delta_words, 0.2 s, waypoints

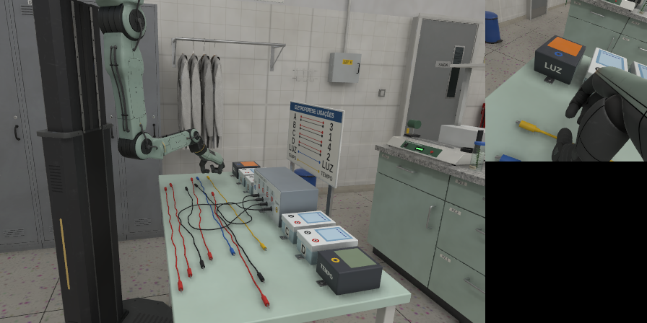R -143 481 1588, -11 94 34, 95 0 30, 9, tips 22 37 129, 23 76 131, 8 53 90, -13 48 80. Base. Camera 528, 1 25 97, 100 -3 0

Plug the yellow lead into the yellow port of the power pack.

R left 5 down 10 away 5 ccw 1 close 1t500500500i500500500m500500500r500500500 B500500500
